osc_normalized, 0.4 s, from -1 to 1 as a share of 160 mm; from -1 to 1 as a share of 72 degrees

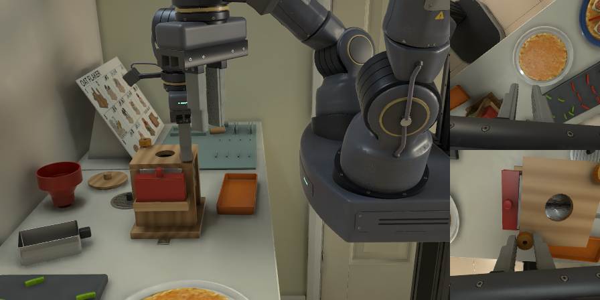R 408 104 1009, 0 0 -100, 15 -99 0, 24. L 340 349 1142, 0 0 -100, 64 77 0, 19. Base. Camera 288 909 1304, 5 -94 -34, -100 -4 -4

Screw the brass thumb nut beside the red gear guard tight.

[-0.001, -0.004, 0.005, 0.007, 0.000, -0.662, 0.64, 0.000, 0.000, 0.000, 0.000, 0.000, 0.000, 0.66, 0.000, 0.000, 0.000]
